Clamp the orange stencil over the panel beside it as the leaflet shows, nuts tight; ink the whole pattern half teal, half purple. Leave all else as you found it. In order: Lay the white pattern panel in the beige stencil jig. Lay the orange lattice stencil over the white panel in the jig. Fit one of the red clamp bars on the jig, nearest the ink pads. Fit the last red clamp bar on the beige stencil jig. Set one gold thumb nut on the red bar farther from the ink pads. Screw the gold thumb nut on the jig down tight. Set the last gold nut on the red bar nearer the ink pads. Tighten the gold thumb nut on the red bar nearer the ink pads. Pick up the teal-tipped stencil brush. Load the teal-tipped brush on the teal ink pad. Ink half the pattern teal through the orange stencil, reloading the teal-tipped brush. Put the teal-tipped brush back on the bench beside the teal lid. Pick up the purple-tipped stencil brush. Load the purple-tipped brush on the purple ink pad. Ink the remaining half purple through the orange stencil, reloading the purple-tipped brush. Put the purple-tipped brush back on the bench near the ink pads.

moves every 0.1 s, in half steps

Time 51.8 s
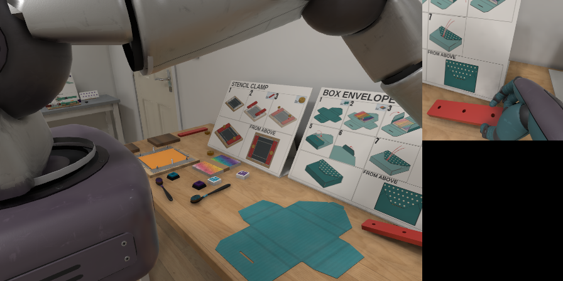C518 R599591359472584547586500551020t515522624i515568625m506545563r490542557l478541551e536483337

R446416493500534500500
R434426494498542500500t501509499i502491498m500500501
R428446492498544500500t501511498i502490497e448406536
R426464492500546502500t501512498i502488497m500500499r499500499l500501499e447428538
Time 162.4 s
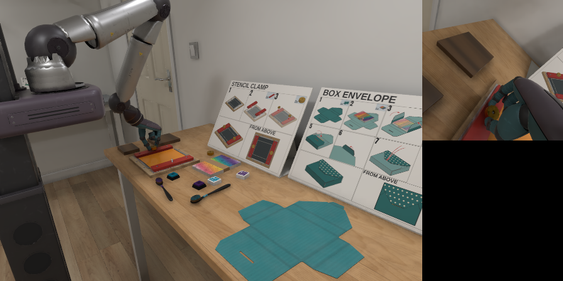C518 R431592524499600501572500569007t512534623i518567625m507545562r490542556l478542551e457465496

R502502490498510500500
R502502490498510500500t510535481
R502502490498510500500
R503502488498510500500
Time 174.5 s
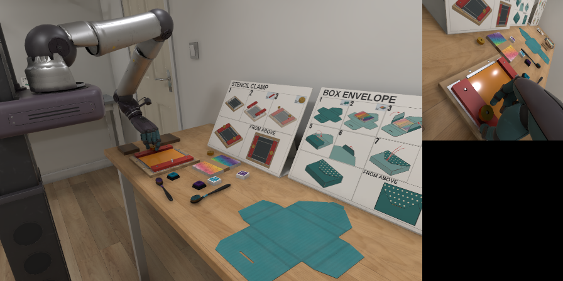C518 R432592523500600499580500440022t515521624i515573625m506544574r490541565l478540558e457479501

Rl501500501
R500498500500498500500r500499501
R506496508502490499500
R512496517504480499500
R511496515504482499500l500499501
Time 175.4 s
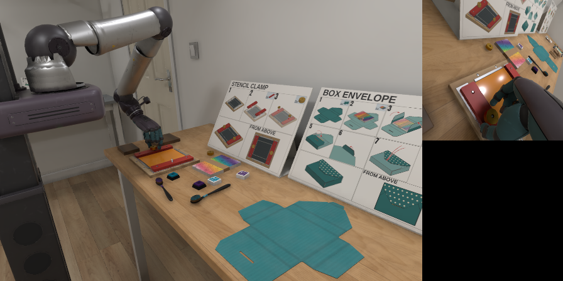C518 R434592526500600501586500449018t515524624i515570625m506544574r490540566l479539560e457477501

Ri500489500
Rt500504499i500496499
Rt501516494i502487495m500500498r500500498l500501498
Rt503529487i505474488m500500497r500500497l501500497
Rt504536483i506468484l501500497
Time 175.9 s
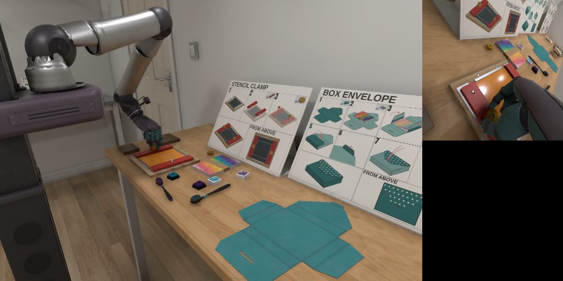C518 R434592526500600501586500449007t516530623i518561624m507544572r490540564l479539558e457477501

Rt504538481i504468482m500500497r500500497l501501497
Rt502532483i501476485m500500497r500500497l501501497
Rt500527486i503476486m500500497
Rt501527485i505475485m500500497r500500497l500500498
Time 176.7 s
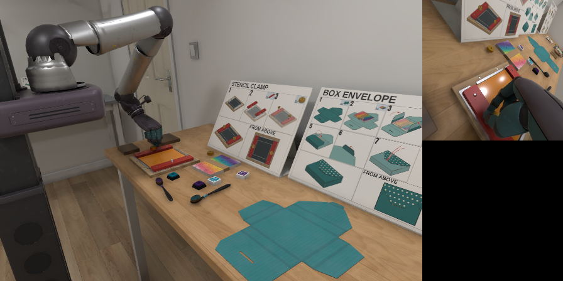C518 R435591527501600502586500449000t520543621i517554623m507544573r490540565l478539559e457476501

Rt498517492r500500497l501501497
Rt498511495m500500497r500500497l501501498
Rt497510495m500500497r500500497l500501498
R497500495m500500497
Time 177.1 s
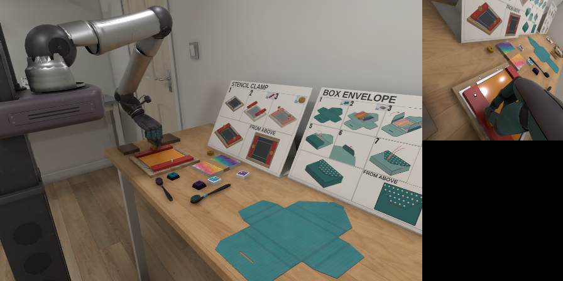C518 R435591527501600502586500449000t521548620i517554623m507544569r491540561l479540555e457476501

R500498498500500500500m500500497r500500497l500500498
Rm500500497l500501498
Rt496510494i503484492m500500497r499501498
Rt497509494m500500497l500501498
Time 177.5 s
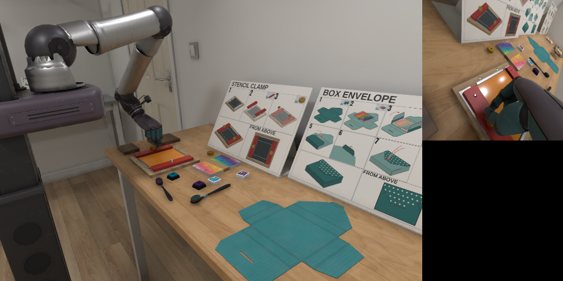C518 R435591527501600502586500449000t522548619i517554623m507544565r490540558l479541552e457476501

R499500498i503485492m500501498r500501499
Rt497506496i502488494
Rt495493501i500500499m500500503r500500502l501499502
Rt494476504i498516503m500499504r500499506l501498506
Rt494470504i497523504m499499509r500499505l500498505
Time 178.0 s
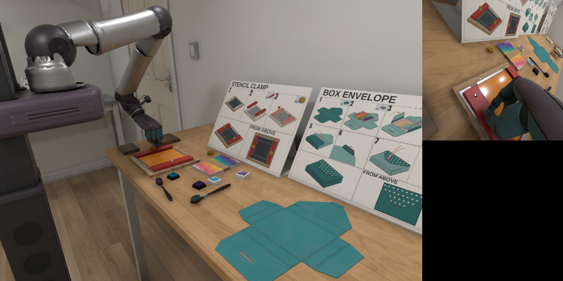C518 R435591527501600502586500449000t519540620i516557623m507544566r490541559l479540554e457476501

Rt497476504i498521504l500499503
Rt499489501r500500502l500500502
Rt500498501i500503500m500500502r500500502
Rm500500502r500500502l500500502
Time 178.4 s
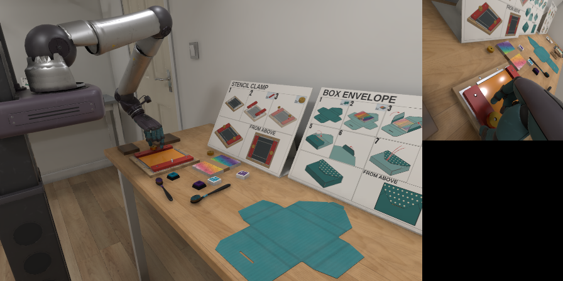C518 R435591527501600502586500449028t516518623i514578627m506543573r490540564l479540558e457476501

Rt499501501r500500502l500500502
Rr500500502
R497500495500498500500t499501500
R491502487498494501500t500501500
R488504483498488501500t500501500
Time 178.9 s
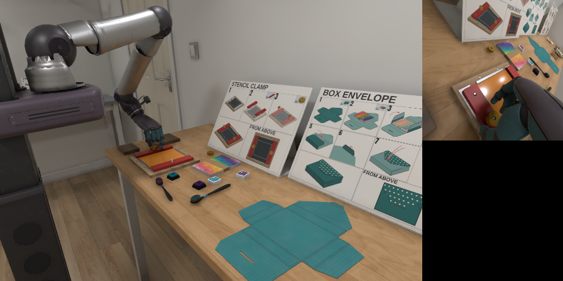C518 R434591526501600501587500451027t515519624i514578627m506543574r490540566l479540559e457476501

R488504483498482501500
R491502485498480501500
R494500490500484500500
R498498493500488500500t500501500
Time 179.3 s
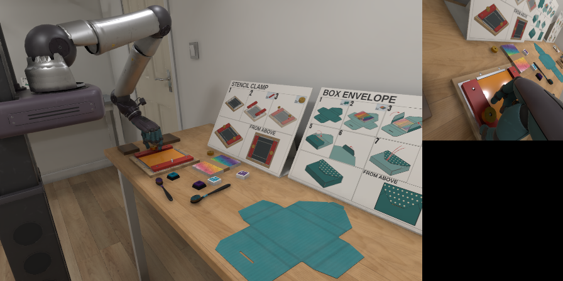C518 R433592524500600500592500460026t515519624i514578627m506543574r490540566l479540559e456476501

hold
hold
R499500498
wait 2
Rt500509500i500491500
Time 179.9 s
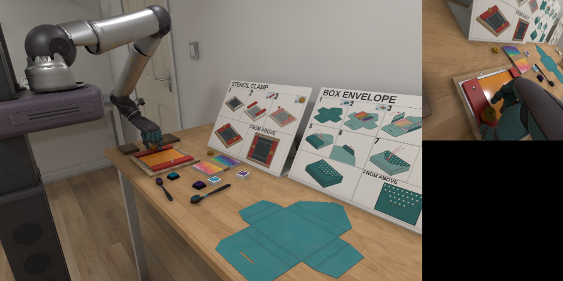C518 R433592524500600500592500462025t515520624i514578627m506543574r490540566l479540559e456476501

Rt500510500
Rt500510500i500490500
Rt500500499i500493499
Rt501512496i502483495m500500498r500500498l500500499
Rt503527489i506470486m500500497r500500497l500500497
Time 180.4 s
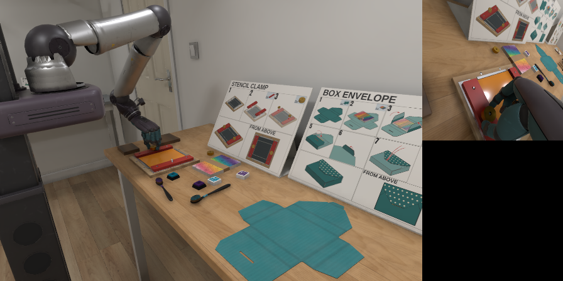C518 R433592524500600500592500462013t515527624i515566626m506543574r490540566l478540559e456476501

Rt503533486i506467483m500500497l501500497
Rt503533486i506468484m500500497r500500497
Rt504535484i507466483m500500497r500500497l501501498
Rt504536484i506465482m500500497l500500498
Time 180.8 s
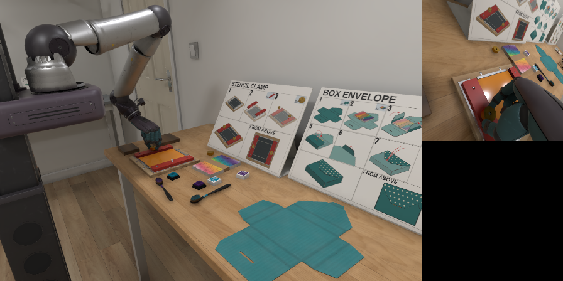C518 R433592524500600500592500462010t516529623i516564625m506544569r491540561l479540556e456476501

Rt504536483i507463481m500500497r500500497l500500498
Rt504537482i507462480m500500497l500500498
Rt505538481i508462479m500500497r500501497l500501498
Rt504539481i508460478m500500497l500501498
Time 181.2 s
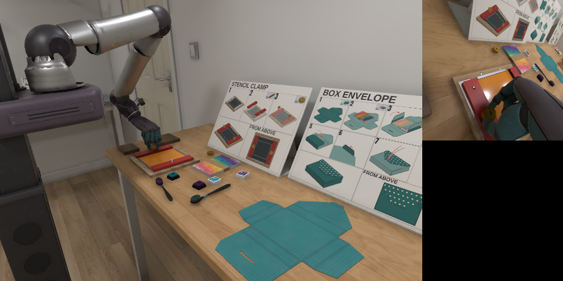C518 R433592524500600500592500462010t516529623i515564625m506544566r491541558l479541553e456476501

Ri508461478
Ri508460478m500501498r499501499l500501498
R500496498500504500500
R500496498500510500500
R500496498500518500500t505539481i508459478r500501499
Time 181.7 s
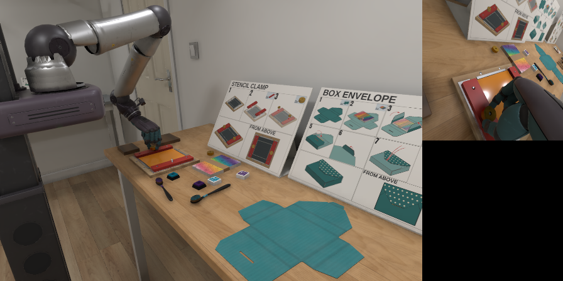C518 R433592524500600500592500460010t515529623i515564625m506545563r490542557l478542551e456476501

R500498498500522500500
R500498498500522500500
R501498496500522500500
R499496496500522500500
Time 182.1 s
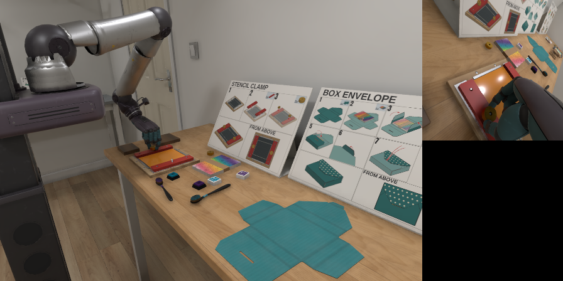C518 R433592524500600500586500448010t513529623i516564625m506545563r490542556l478542551e457477501

R499496496500524500500
R499498496500524500500t510539481r500501499
R499498496500524500500
R499496496500524500500
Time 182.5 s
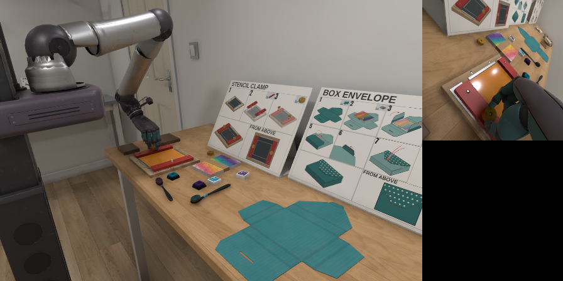C518 R433592524500600500577500437010t511530623i517564625m506545563r490543556l478542551e457478501

R499496496500524500500
R499498496500524500500t513539481
R499498496500524500500
R499496496500524500500t516539480i507460478
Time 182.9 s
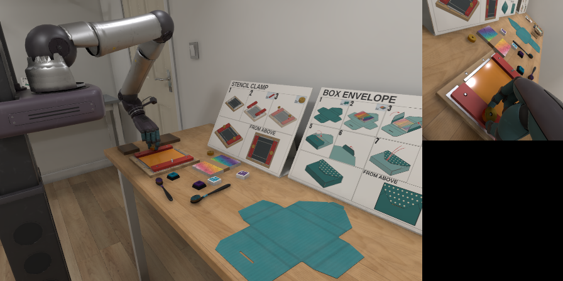C518 R433592524501600500568499427010t508530623i517564625m506545563r490543556l478542551e458480501

R497496495500524500500
R497496495502522500500
R504498501502516500500t515539480i508461480
R503498503502512500500
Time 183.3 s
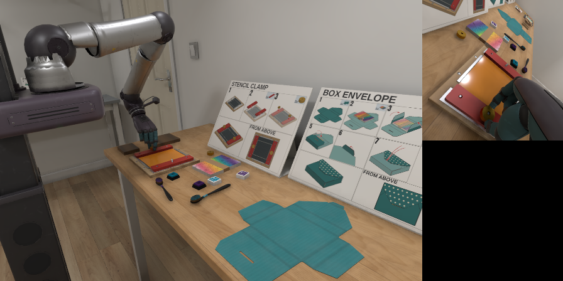C518 R432592524500600500559500419009t511530623i515563625m506545563r490543556l478542551e459481500

R503498503500510500500t515538481i508463481
R504498501502510500500
R504498501502510500500t516536482i508464482
R505496503502512499500
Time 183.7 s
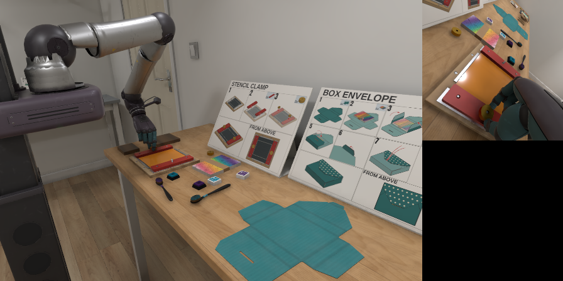C518 R431592523499600499554500416007t514531623i515562625m506545563r490543556l478542551e459481500

R511496505502516499500t513534483i507468484
R513496507502516499500t512532484i507469485e511508490
Rt512531485i506470486
hold
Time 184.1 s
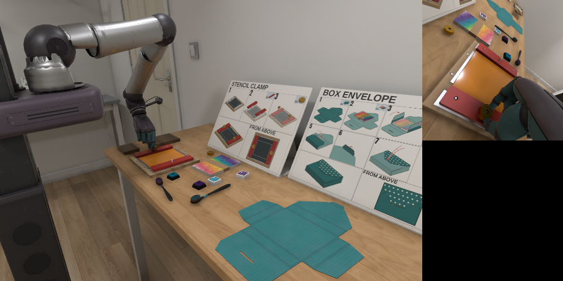C518 R431592523499600499547500412007t514531623i515562625m506545563r490543556l478542551e460483499

hold
R500500498500500500500t513530486i506471487
hold
hold
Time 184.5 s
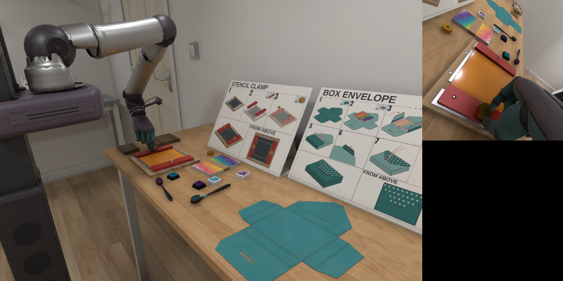C518 R429592523498600498547499412002t518534622i516557624m506545563r490543556l478542551e460483499

Rt502527488i506470485
hold
Rt502527488i506471484
Rt506518493i506473486
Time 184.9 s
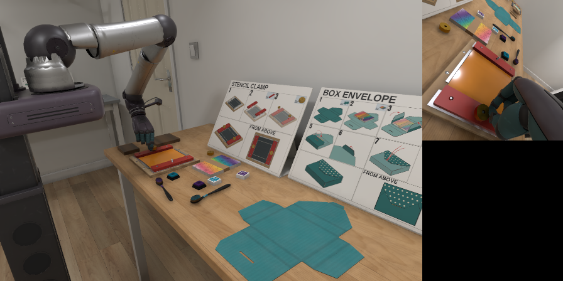C518 R430593521498600498547499412000t514549616i517553623m506545563r490543556l478542551e460484499

Rt504511495i506474486
Rt504510495i506475487
Rt503499499i503486493m500500502r500499502l500499501
Rt502481504i500507501m500499508r500499503l501498505
Rt501470506i499521503m500499506r500498506l501497506
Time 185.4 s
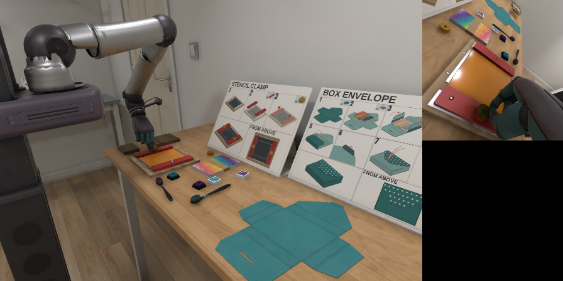C518 R430592522499600498547499412000t513548617i517555624m506544566r490542557l478541552e460483499

R510498511t502469506i499523503l501499507
Rt506469506i499517502m500500502
Rt507476504i499505500m500500505r500500502
Rt501496502i499499500r500500502
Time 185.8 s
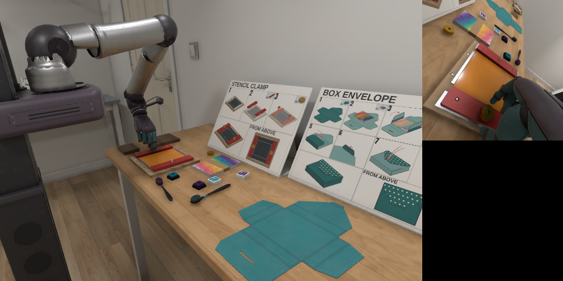C518 R431593524499600499547499412031t516514623i515577627m506543571r490541562l479539559e460483499

R499496496502498500500t499505501i500497500
R506496500502492499500t498509500i500497499r500500502
R512496503502482499500r500500502
R510498502500468498500
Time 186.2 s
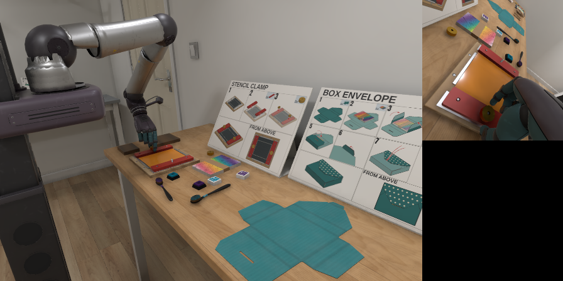C518 R432592524499600500549500413025t515519624i515574626m506543574r490541564l479540559e460482499

R504498501500458498500
R500498498500460500500t500501500
R499498498500468500500i500499500
hold
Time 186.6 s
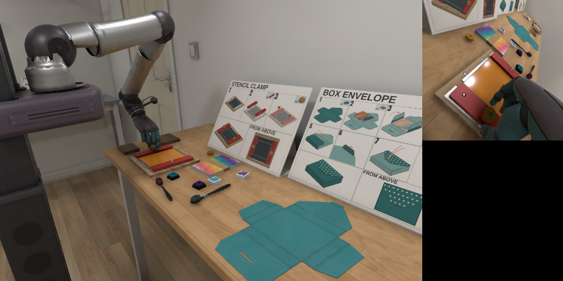C518 R433592524500600500569500428023t515520624i515573626m506544574r490541565l479540559e458480500

R499498498
hold
hold
Rt500506501i500491500
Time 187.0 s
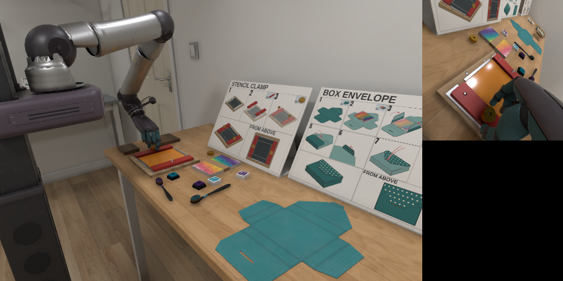C518 R433592524500600500571500430022t515521624i515572626m506544574r490541565l479540559e458479500

Rt500511501i500488500
Rt500511500i500492499
Rt501504499i501493498
Rt502519493i504477491m500500498r500500498l500500499
Rt504533485i507464483m500500497r500500497l500500497
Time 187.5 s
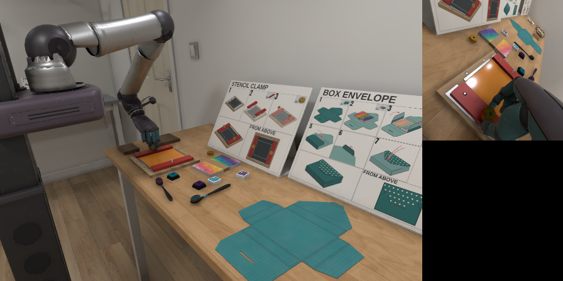C518 R433592524500600500571500430012t515527624i515564625m506544573r490541564l479540559e458480500

Rt505541480i508459477m500500497
Rm500500497r500500497
Rt505541480i509459476m500500497r500500497l501501498
Rm500500497l501501498
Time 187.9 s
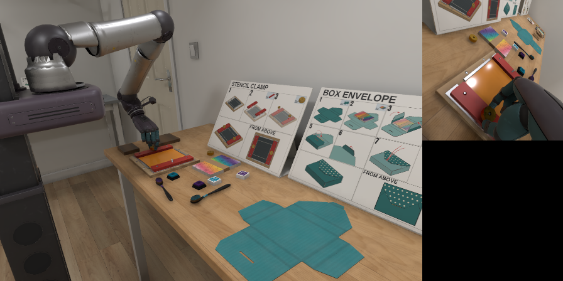C518 R433592524500600499571500430011t515528624i515564625m507544570r490541561l479540556e458480500

Rm500500497r500500497l500501498
Rt505539481i509459477m500500497l500500498
Rt504538482i508460479m500500497r499501497l500500498
Rt504537483i508461480m500500497l500501498
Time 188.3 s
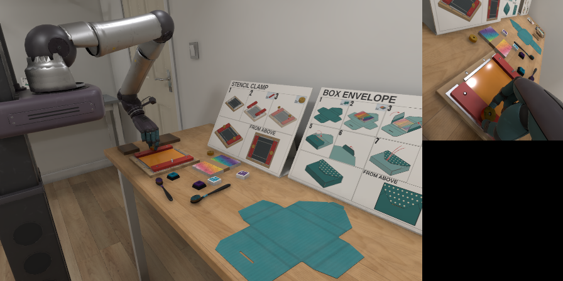C518 R433592524500600500571500430011t516528624i515564625m507544566r490541558l479541553e458480500

Rt503536484i508462481m500500497
R500498498500508500500t503535484i508463481m500501498r500501499l500501498
R500498498500516500500t503534485m500501498r500501499
R500498498502520500500t503534486i507464483
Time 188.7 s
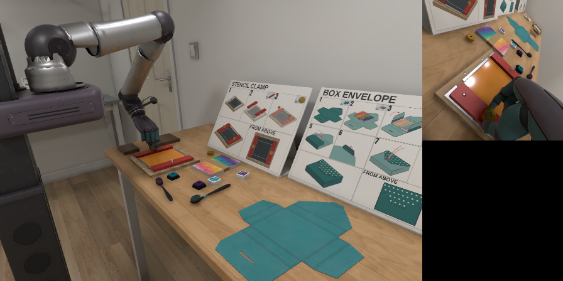C518 R433592524500600499567500426011t514528624i515564625m507545563r490542556l478542551e458480500

R499498498502522500500
R499498498500520500500
R499498498500518500500t505532487i507466484r500501500
Rt506531488i506468485
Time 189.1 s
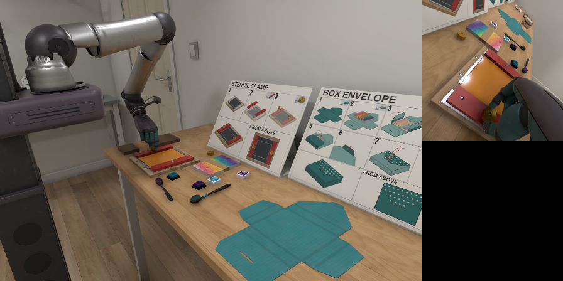C518 R433592524500600500558500418011t512528624i515563626m507545562r490543556l478542551e459481500

Rt506529489i505470486
Rt507528490i506471487
hold
hold
R499498498500506500500t507534485i507466483
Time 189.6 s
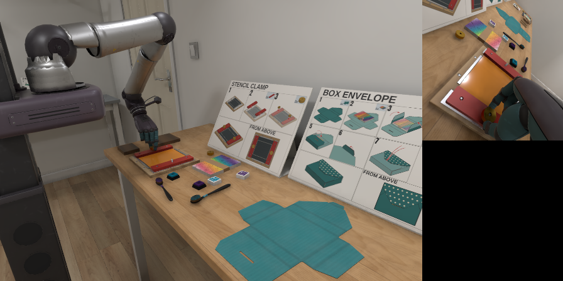C518 R433592524500600500557500418011t513528624i515563625m507545562r490543556l478542551e459481499

R499498498500512500500t508540481i508460478
R499498498500516500500t509541480i509460477
R499498498502518500500i508459477
R499498498502518500500i508459476
